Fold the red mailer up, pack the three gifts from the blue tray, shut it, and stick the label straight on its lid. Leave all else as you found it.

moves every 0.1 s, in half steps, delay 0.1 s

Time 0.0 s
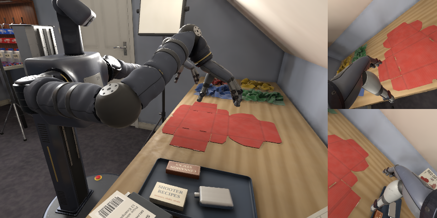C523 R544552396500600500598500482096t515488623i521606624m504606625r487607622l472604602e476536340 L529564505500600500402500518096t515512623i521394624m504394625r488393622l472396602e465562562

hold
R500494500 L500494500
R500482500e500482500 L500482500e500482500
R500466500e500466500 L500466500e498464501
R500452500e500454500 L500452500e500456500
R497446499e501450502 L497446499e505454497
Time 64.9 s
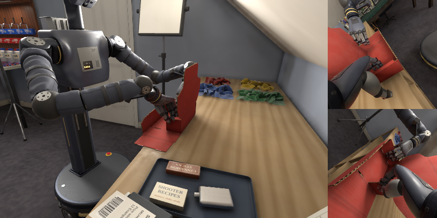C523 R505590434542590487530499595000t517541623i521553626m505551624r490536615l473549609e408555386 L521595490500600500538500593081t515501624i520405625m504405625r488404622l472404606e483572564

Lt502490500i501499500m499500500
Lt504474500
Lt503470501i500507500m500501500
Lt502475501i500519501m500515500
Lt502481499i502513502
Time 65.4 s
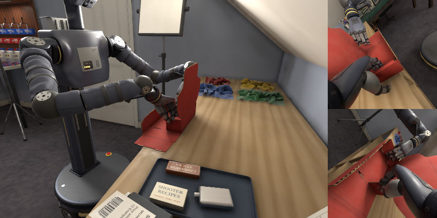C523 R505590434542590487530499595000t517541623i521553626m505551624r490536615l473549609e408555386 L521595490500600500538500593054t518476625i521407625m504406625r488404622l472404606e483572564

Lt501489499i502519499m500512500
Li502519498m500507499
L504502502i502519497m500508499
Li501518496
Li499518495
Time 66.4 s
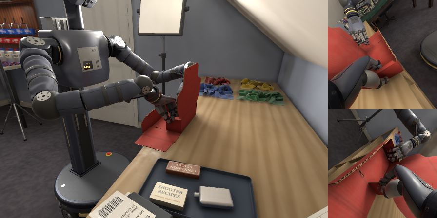C523 R505590434542590487530499595000t517541623i521553626m505552624r490536616l473549609e408555386 L521595490500600500538500593014t518463625i522443621m504425624r488404622l472404606e483572564

Li500488505
Lt498500500m500504501r500504500
L502502499m500505500r500504500l501504502
Lm500506500r500505500l501504502
R499522498 Lm500506500
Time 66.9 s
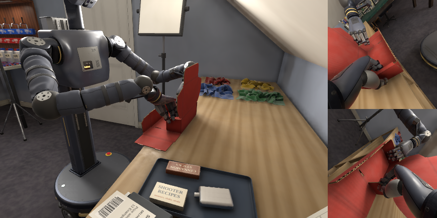C523 R505590434542590487530499595000t517541623i521553626m505552624r490536616l473549609e408555386 L521595490500600500538500593018t515464625i521431626m504430626r488410622l472407608e483572564

Lt501488496i500507499m500503499r500510500l500509501
Lt503473488i499516496m501506497r500517500l500516500
Lt506461477i499522492m501511495r500523500l500522500
Lt506463477i499520492l500516499
Lt505466479i499519492r500510500l500510500
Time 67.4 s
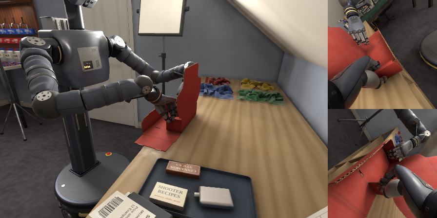C523 R505590434542590487530500595000t517541623i521553626m505551624r490536615l473549609e408555386 L522595491500600500537500593004t516456622i521438624m504437624r488432622l473429610e483572564

Lt505467480m500508497
Lr500507497
Lr500508497l500503499
hold
L502500492r501506498
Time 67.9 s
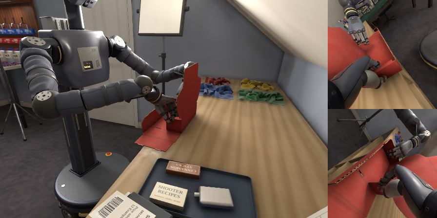C523 R505590434542590487530499595000t517541623i521553626m505552624r490536616l473549609e408555386 L521595491500600500538500593003t515457623i520439624m504437624r487437622l472436609e483572564

L502502492
L502506492
L502508492
L502510492
L502514492
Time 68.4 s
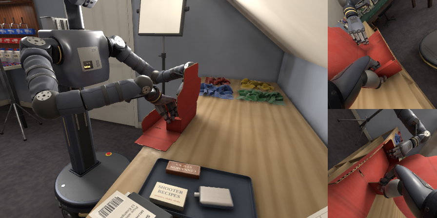C523 R505590434542590487530499595000t517541623i521553626m505552624r490536616l473549609e408555386 L522596491500600500538500592003t515457623i520439624m504438624r488437622l472437609e483572564

L502516492
Rr498510505
Lt504467480
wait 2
Rt502526487i498482492m500493496r499506504
R499518498t500507498i500496499m500498500r500501501
R497514499t500499500i499501500m500501500r500501500l500501500
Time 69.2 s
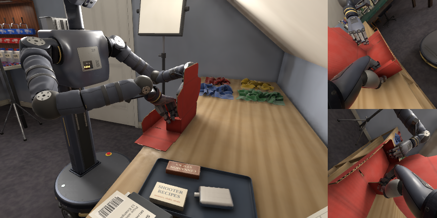C523 R505590434542590487530499595000t517540623i523552626m505552624r490537615l473549609e408555386 L522596491501600500538500592003t515457623i520439624m504438623r488437622l472437609e482572564

R498508501t500499499i498503500m500503500r500503500l500503500 Lt506465478
R500484500t501498500i500507501m500504500r499505501l500504500
R502456499t501497499i500508499m500506500r499508503l499506500
R503438501t499486500i500518499m500513501r498528506l499518500
R502440503t498479501i499523498m500520501r498535506l499524500 L500514500
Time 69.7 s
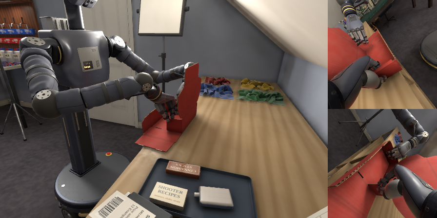C523 R504584434540591487530500595007t517536623i521558627m505558625r489542616l472554609e409551385 L522596490501600499538500592003t516456622i520439624m504437623r488437622l472437609e483572564

R498460508503508505500t498474501i499524499m500522501r499534504l501524501
R493478512510518510500t499483500i500516499m499518500r500520502l501518500e504484495
R484488523517532518500i500508500m499511500r500513500l501510500
R478492535525544522500t500497500r500507500l500506499
R473496545534556525500m500502500l500504499
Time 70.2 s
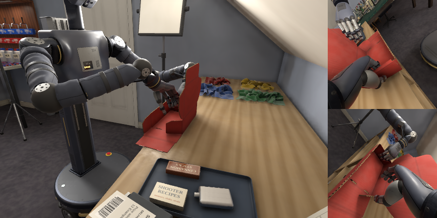C523 R501576438530595490546495589061t515509624i521585625m504584626r488583622l472585610e410548384 L522596490501600499538501592003t516456622i520438624m504437623r488437622l472436609e483573564

R471496549540562523500r500502500
R472496555546566517500 Lt505467479
R476498560548566510500
R484502562546562503500
R492504566541558496500
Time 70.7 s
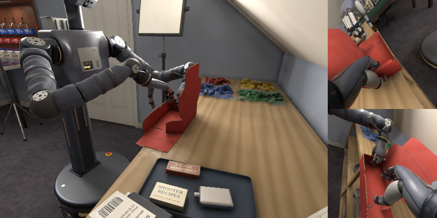C523 R493575453516597516587479544063t515508625i521586626m504586626r488586621l472588609e405559387 L522596490501600499538501592003t516456622i520438624m504437623r488437622l472436609e483573564

R504506584536556490500
R516512605530556484500
R525518626524556479500e537584628
R527522634520554476500e539572645
R525524618512544479500e526558637
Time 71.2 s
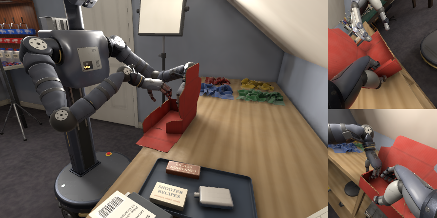C523 R496577480541586529591461488063t515508625i521586626m504586626r488586621l472588609e410580414 L522596490501600499538501592003t516456622i520438624m504437623r488437622l472436609e483572564

R521528590506532484500e512542613
R516536548502516489500
R510544515
R508540497500502500500
R503530498
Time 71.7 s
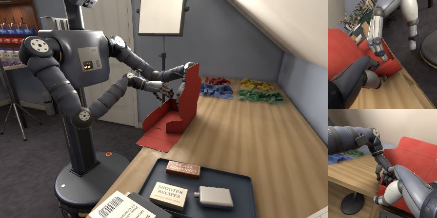C523 R501585496555580524583453469063t515508625i521586626m504586626r488586621l472588609e410587429 L522596490501600499538501592003t516456622i520438624m504437624r488437622l472436609e483573564

R501522502
R502520499
R502516499
R502516499
R503514498i499497500
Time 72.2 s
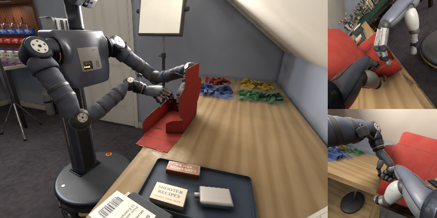C523 R501589496556579524582452468064t515508625i522588625m504586625r488586621l472588609e408588429 L522596490501600499538501592003t515456622i520438624m504437624r488437622l472436609e482573564

Ri499496500
Ri499495500
Ri498494500
hold
R503514498i498494501
R503518498i498493501
R503522498
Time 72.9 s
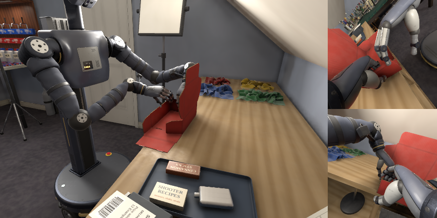C523 R501589496556579524582451469064t515508625i522589625m504586625r488586621l472588609e407589429 L522596490501600499538501592003t515456622i520438624m504437624r488437622l472436609e483573564

R505526497i497491500
R505530497
R505530497i496490500m501499500e499498496
R505530497i496489500
Ri496487500m502498500
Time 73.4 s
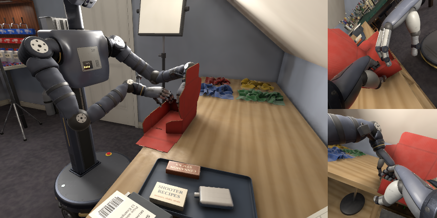C523 R501590496558578524581450469065t515508625i523590625m503586625r488586621l472588609e407588429 L522596490501600499538500593003t515456622i520438624m504437624r488437622l472436609e482572564

Ri495486500
Ri495485500 Lt505468480l501502500
R505526497
R505512497i495484500m503498500
R505494497i495483500
R503488498i495483500
R501486497i495485499
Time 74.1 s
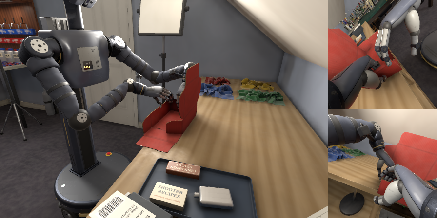C523 R501589496556579524582452469061t515508625i522585626m504583625r488586621l472588609e408588429 L522596490501600499538501592003t515456622i520438624m504437623r488437622l473436609e482572564

R497490492m502502501
R495492486m502503501
R497502485i498494499
R499508488i499498500m499501500
R501512494i501502500
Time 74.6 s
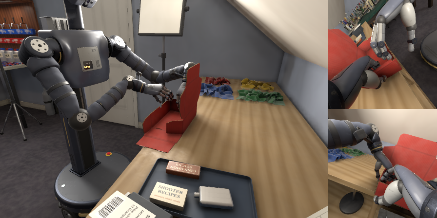C523 R500586493555580524582453469057t515508625i517575625m506585626r488586621l472588609e408588427 L522596490501600499538501592003t515456622i520438624m504437624r488437622l473437609e482572564

R501516497i501506501
R502522496i501508501m499500500
R503528498i502508501e495502493
R506534498i501505500
R504540499i502502500
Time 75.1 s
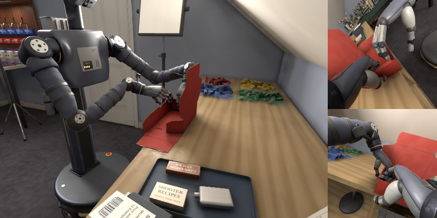C523 R499589493557579524581451468064t515508625i520588625m504585626r488586621l472588609e406588426 L522596490501600499538500593003t515456622i520438624m504437624r488437622l473437609e482572564

R506536498i501498500
hold
R509526499i499490501
Ri498488501
Ri497485501
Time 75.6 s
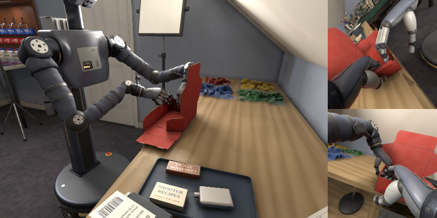C523 R499591493558578524580450468067t515508625i523595624m504585626r488586621l472588609e405589427 L522596490501600499538500593003t515456622i520438624m504437623r488437622l473437609e482573564

R508522497i497483501
R508508497i497482501
R509492499i497480501
R507486503i498481500
R503484505i499483499
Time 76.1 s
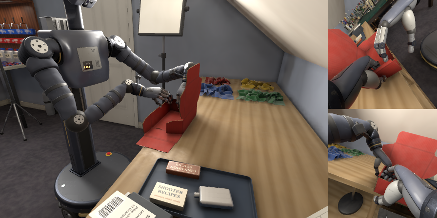C523 R500589492557579524581451468063t515508625i520586626m504585626r488586621l472588609e407588427 L522596490501600499538501592003t515456622i520438624m504437623r488437622l473437609e482573564

R503488508
R507494510i501494499
R506506508i501500500
R505516507i501503501e501498497 L499514498
R502522503i502505501
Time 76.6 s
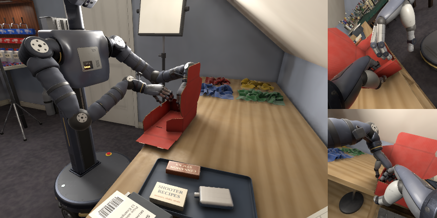C523 R500587494556580524582452468058t515508625i519576625m504585626r488586621l472588609e408588428 L522596490501600499538500593003t515456622i520439624m504438623r488437622l473437609e482572564

R503528501i502505501 Lt505467481i500519492l499501500
R504534499i502506501
R506536498i501505501
R507538495i499503501 Lt506466480i500518493l501499500
R507538495i498498500
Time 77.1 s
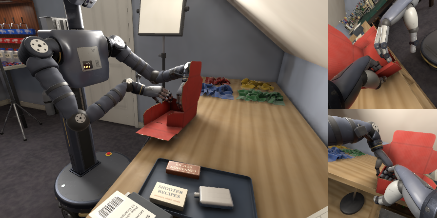C523 R500590494557578525581450468065t515508625i524590625m504585626r488586621l472588609e406589428 L522596490501600499537500593004t515458623i521440624m504439623r488438621l472438609e482572564

R507534495
Ri497491500
Ri496488501l500499501
Ri496486501 Lt506465479i498517493l500501500
Ri496485501 Lt505468481i498516493m500505498
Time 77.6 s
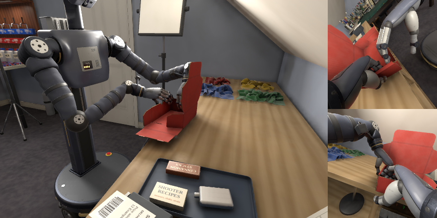C523 R499591494558577524580449468066t515508625i523594625m504585626r488586621l472590609e405589427 L522596490501600499537500593003t516458623i522440624m504438623r488438621l473437609e482572564

R508516497i496484501l500499500 Lt504474487i499512496m500503499r500503499
R508504497i496482501 L499514498t503482492i500508497m500501500r500502499l500499500
R506494498500500510500i497482500l500499500 Lt503486494i500506498m501500500
R504488499i499483500 Lt502489496i500505498r500502500
R502484503i500485499e518488498 Lt502492498i500505499m500501500r500502500l500501500
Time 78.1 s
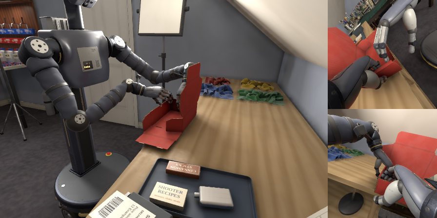C523 R500588493557579524581451468062t515508625i518585626m504585626r488586621l472588609e407588427 L522596490501600499538500593004t516457622i521438624m504437624r487437621l473436609e482573564

R503482505 Lt501494498i500504499m499500500
R503480505i501496499 Lt501495498
R505482504i502506501 Lt501495498i499503499
R504488502i502511501
Ri502511501 Lt501496499
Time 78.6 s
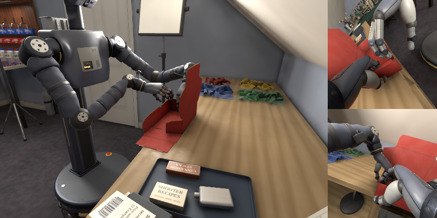C523 R500584494555580524582453469058t515508625i520576625m504585626r488586621l472588609e410586428 L522596490501600499538501593006t516458623i521438624m504436624r487437622l473437609e482573564

Lm501500500
Li500502500
Lt501496499
hold
R502502499 L500508500
R503502498 Li500503499
Lm499499501
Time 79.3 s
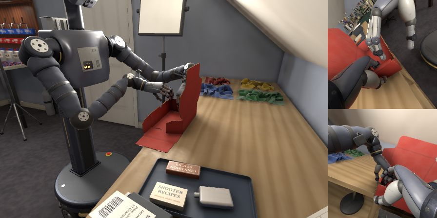C523 R501584494555580524583453469062t515508625i521585626m504585626r488586621l472588609e410586428 L522597490501600499538500593007t516458623i520437625m505436624r487437622l473437609e482573564

hold
hold
R501516502
R501530504
R499532503
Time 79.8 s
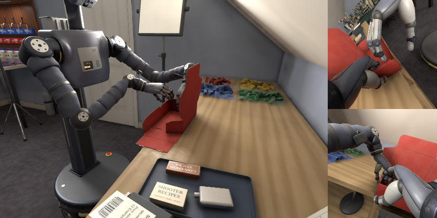C523 R501587494555580524583453469062t515508625i521585626m504585626r488586621l472588609e409587428 L522597489501600499538500593007t516458623i520438624m504435625r487437622l473437609e482573564

R498528501
R500526500 Ll499500500
R502530499i499497500
R502534496i498495500
R501536494i497492500e495502493 Ll500501500
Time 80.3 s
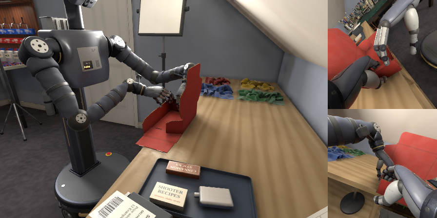C523 R500590495557578525581451469066t515508625i524593625m504585626r488586621l472588609e406589428 L522597490501600499538500593007t516458623i520438624m504435625r487437622l472436609e482573564

R503534493i496490500
R504534492i495486501 Ll501501500
Ri495483501
Ri494481501
Ri494479501
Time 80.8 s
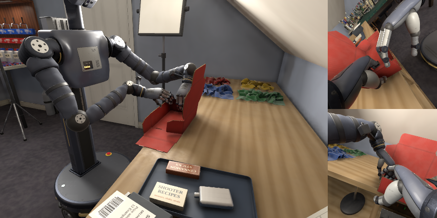C523 R500592495557578525581450470067t515508625i526595624m504585625r488586621l472588609e406589427 L522597490501600499538500593007t515458623i520438624m504435625r487437622l473436609e482573564

Ri493477501
R500520490i493476500
R502500492i493474500m501501500
R501480494i492473499
R502472499i493476498m502503500 Lt500496499
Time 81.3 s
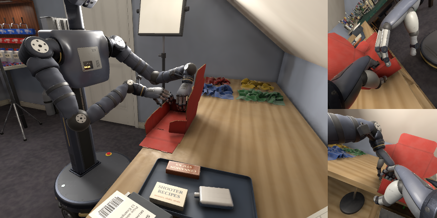C523 R501590495556579524582452469061t515508625i523585626m502583625r488586621l472588609e408588428 L521597489500600500538500593007t517458623i520437624m504435625r487438622l473437609e482573564

R501472502i494480497 Lt498496499
R499482503i496487498m503505501 Lr500501500
R499492503i497493499 L501502502
R501502502i497499499m504504501 Lr500501500
R502512499i499505500m501500500 Lm500501499r500502499
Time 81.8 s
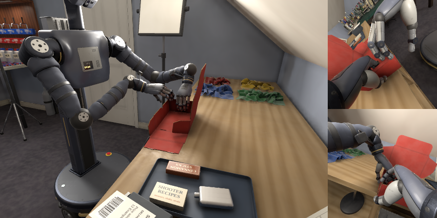C523 R501586495555580524582453469055t515508625i517568624m505588626r488586621l472588609e409587429 L522597490500600500538500593007t516458623i520437625m504435625r487439622l473437609e482573564

R499518496i500509501m499498500 Li500504499
R498524494i501511502 Lm500501500
R500530493i501513502m498495500e493502490 Lr500501500
R500534490i501511501m498493500
R501536487i501509500m498491500 Lt499496498i500505499
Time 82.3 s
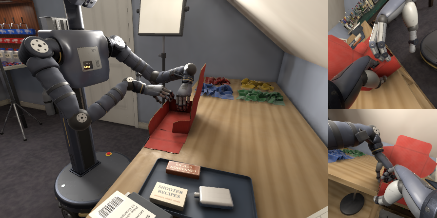C523 R500588495557578525581450469064t515508625i518582626m506593625r488586621l472588609e408588427 L521597490500600500538500593006t516457623i520436625m504436625r487439622l473437609e482573564

R499540484i501506499m497489500 Lr501502499
R499544481i501504499m497486500
R500544483 Lt499496499
R503534483i496493501m500500501 Lr500501500
R505530487i495489502m501504501
